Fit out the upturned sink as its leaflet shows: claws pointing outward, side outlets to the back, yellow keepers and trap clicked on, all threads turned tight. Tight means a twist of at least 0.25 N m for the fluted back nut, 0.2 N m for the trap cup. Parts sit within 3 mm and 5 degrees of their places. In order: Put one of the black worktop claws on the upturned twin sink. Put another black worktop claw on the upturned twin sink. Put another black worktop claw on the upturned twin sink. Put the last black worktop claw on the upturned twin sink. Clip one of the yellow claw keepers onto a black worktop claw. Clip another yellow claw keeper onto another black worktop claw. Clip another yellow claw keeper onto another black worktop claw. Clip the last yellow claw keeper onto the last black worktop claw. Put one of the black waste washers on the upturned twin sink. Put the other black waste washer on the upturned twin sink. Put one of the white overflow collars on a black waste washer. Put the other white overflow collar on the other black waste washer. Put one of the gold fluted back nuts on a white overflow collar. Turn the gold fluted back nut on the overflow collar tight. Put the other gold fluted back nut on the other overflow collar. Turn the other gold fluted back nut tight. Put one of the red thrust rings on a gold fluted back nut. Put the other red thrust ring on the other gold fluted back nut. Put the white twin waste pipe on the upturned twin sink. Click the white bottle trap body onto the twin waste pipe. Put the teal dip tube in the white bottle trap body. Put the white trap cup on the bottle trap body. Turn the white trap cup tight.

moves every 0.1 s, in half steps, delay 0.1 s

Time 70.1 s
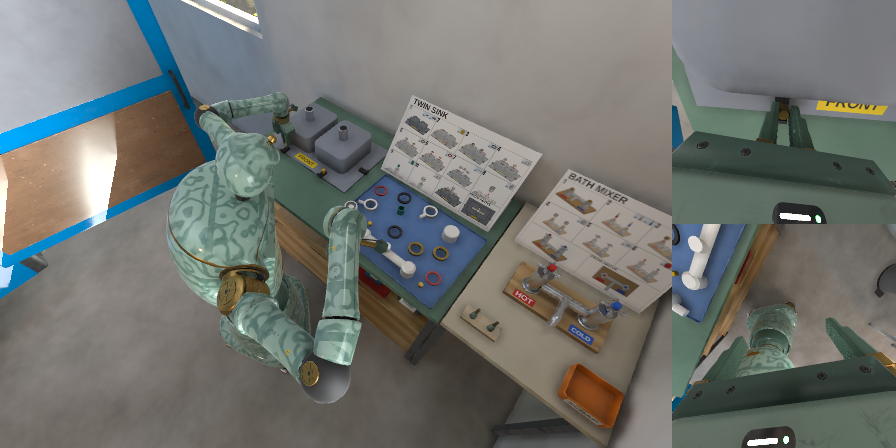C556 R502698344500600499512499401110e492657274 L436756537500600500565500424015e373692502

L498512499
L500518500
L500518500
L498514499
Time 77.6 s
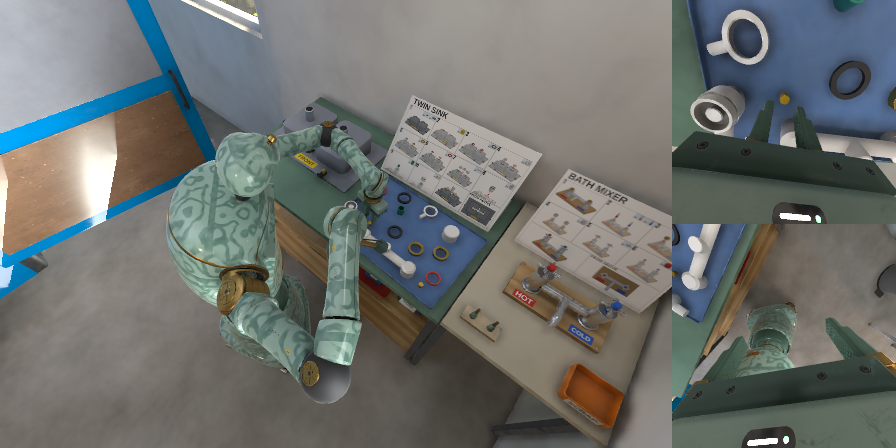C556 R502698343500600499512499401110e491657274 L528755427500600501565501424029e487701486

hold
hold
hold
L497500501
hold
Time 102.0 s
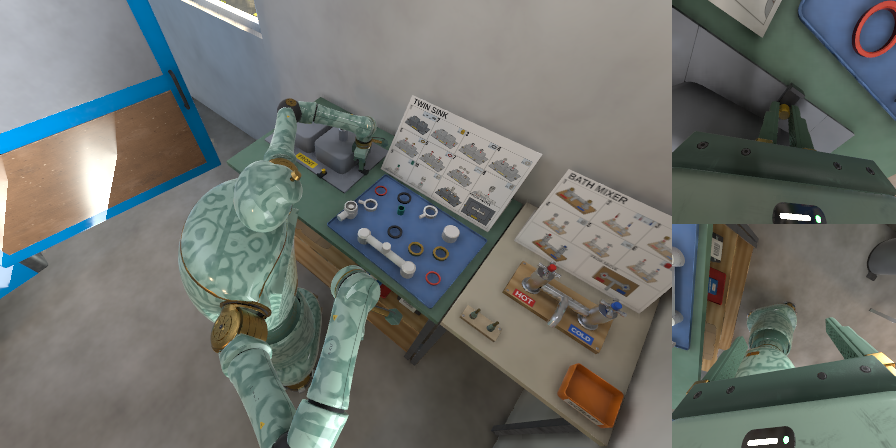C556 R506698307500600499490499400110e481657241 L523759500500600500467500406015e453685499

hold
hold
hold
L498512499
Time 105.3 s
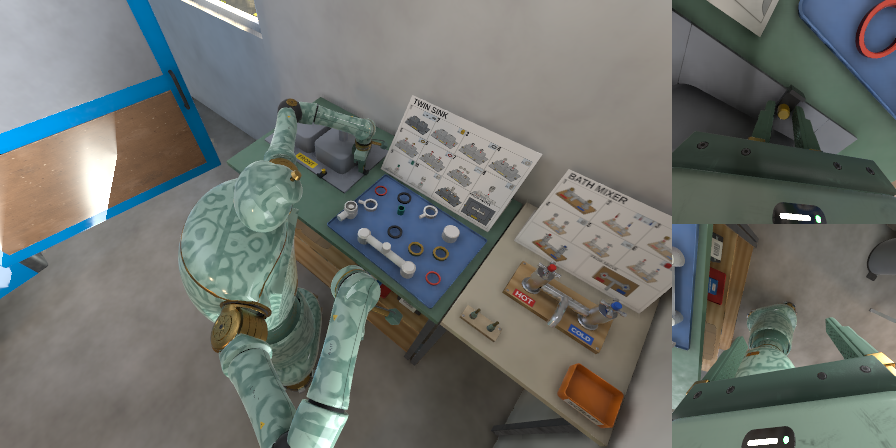C556 R506698307500600499490499400110e481657241 L523758500500600501467501406026e453684499

L500394500500500500514
L517414482500492500500
L548460454502478501528
L573504432501468503500
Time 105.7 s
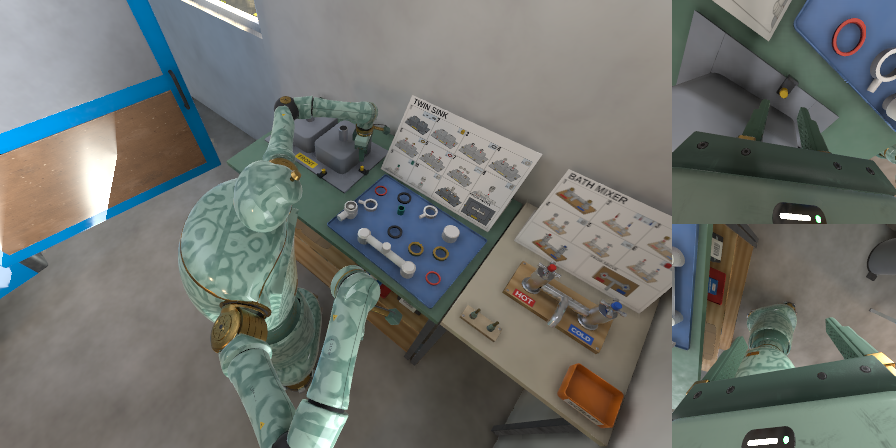C556 R506697307500600499490499400110e481657241 L524741499500600500469500405040e452682499

L582530421499462502517
L586540418500460500500
L587542417501458498500
L585542420501460498500e593538466
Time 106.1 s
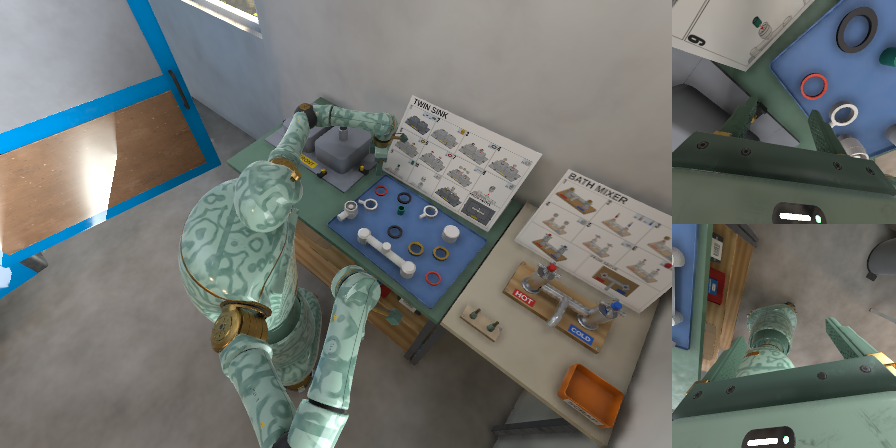C556 R506698307500600499490499400110e481657241 L541745483499600501495500400072e471690497

L579540424501462498500e586530461
L571534431501466498500
L559528444501472498500
L543520458499480497500
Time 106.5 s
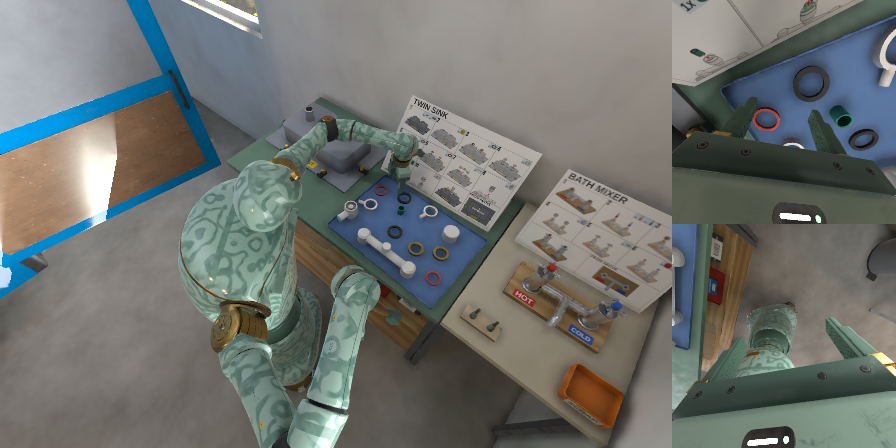C556 R506698307500600499490499400110e481657241 L560755465499600501526501403072e493699486

L528514473499486497500
L516506485501492498500
hold
hold
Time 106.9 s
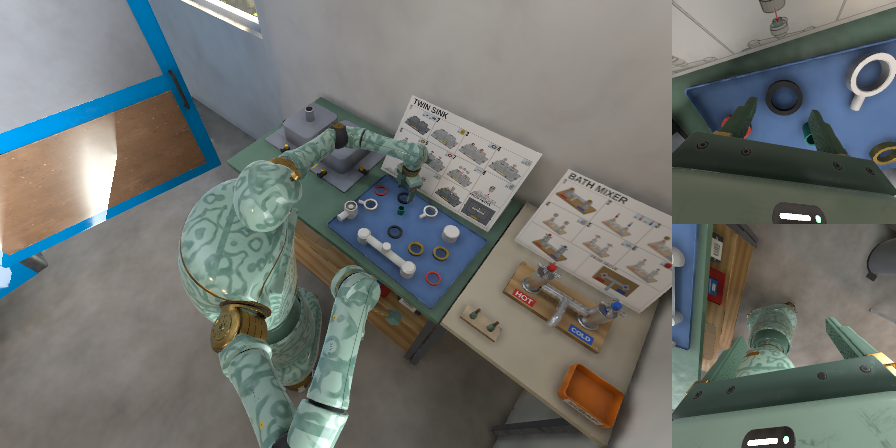C556 R506698307500600499490499400110e481657241 L565758460499600501535501406072e497701483

hold
L501518503498500499500
L502536505
L501536503
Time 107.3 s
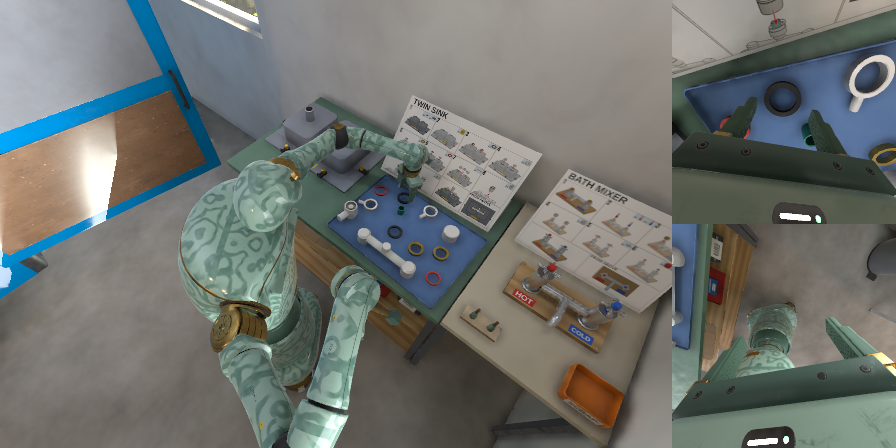C556 R506698307500600499490499400110e480657241 L565759460500600500535501406072e497701483

L499524502
L497514501501500498500
L498508499
L500504500
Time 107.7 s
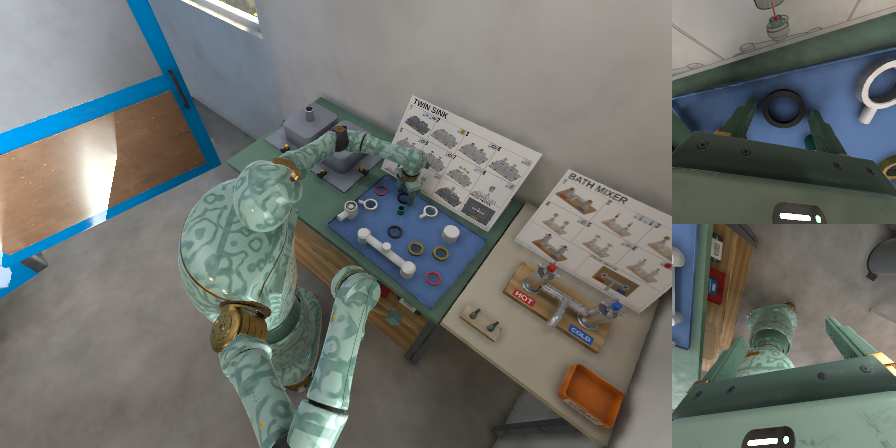C556 R506698307500600499490499400110e481657241 L566765461500600500535500406072e497703482

hold
hold
L498498499500500500476
hold
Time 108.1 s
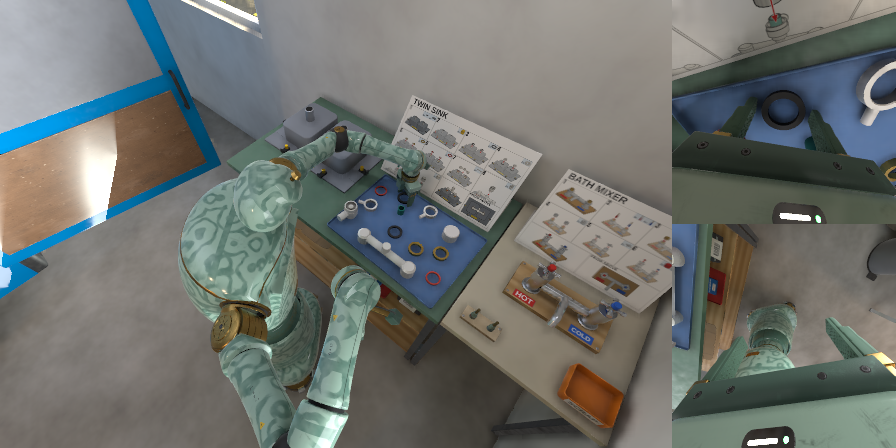C556 R506698307500600499490499400110e481657241 L566766461500600500535500406072e497704482

hold
hold
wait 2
L500482500
L496464505
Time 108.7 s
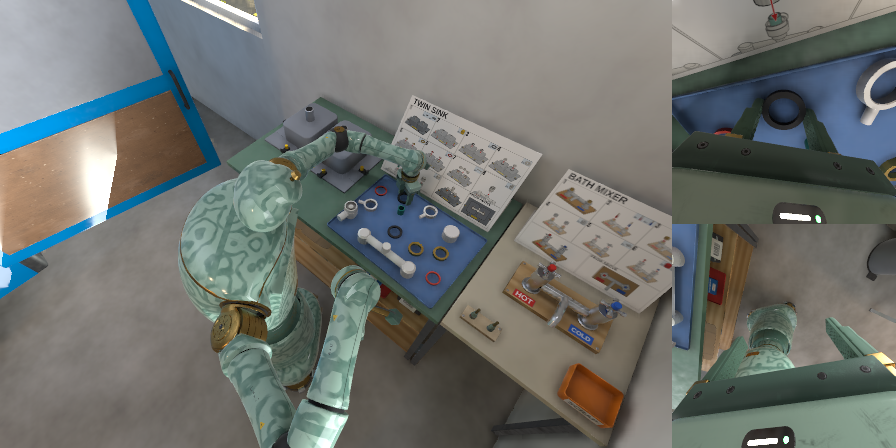C556 R506698307500600499490499400110e481657241 L566766461500600500535500406056e497703482

L474446523
L450436547
L432434566
L421440576
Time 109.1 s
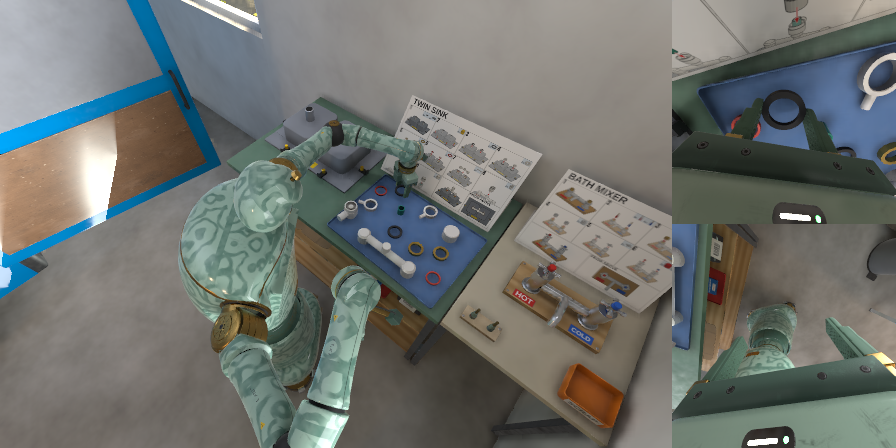C556 R506698307500600499490499400110e481657241 L561755466501600501535500406056e491699487

L417444581
L417446581
L417446581499500502500
L417446581
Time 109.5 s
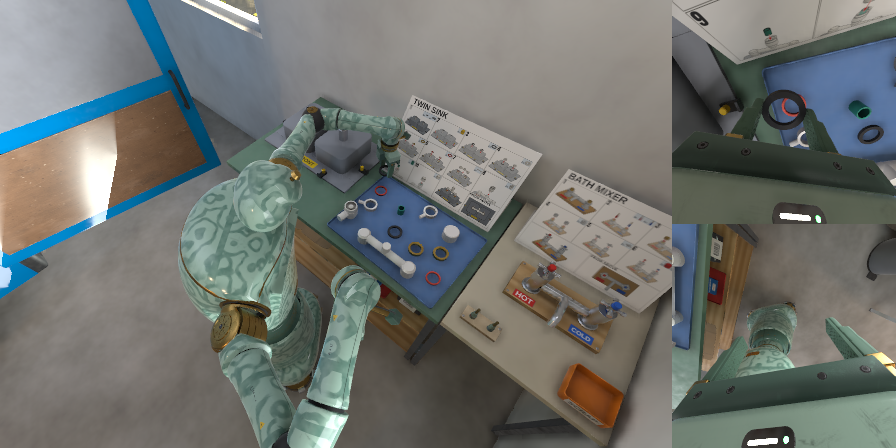C556 R506698307500600499490499400110e481657241 L541742485501600501535500406056e467688497

L418446579
L417446581e421474505
L417446581e425482501
L419448581
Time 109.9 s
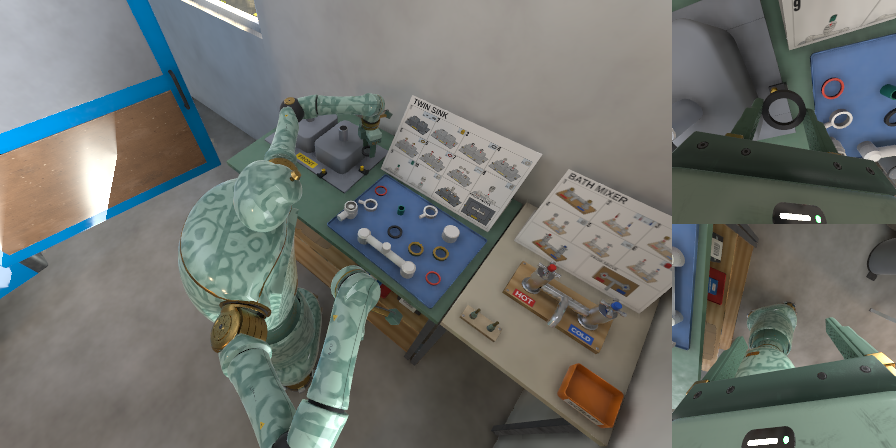C556 R506698307500600499490499400110e481657241 L524730502501600500535500406056e450682499

L419454580
L424464575
L433476564
L444486554
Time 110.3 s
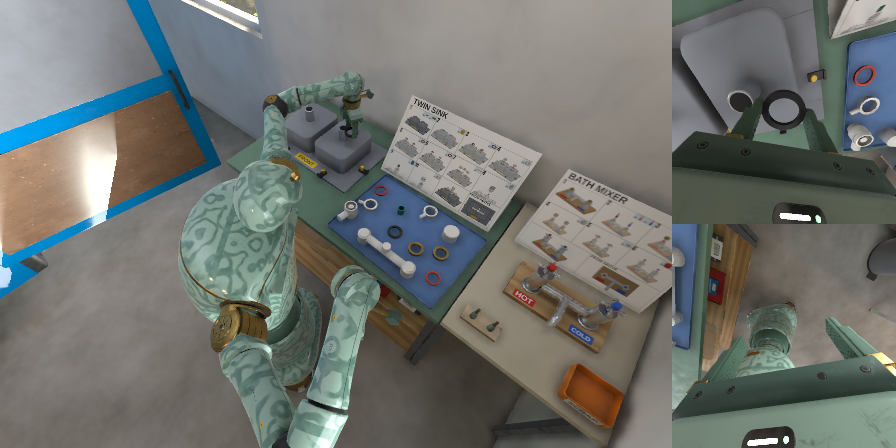C556 R506697307500600499490499400110e481657241 L509722516500600500535500406056e440679498

L463492538
L476496524e486508498
L488498512
hold
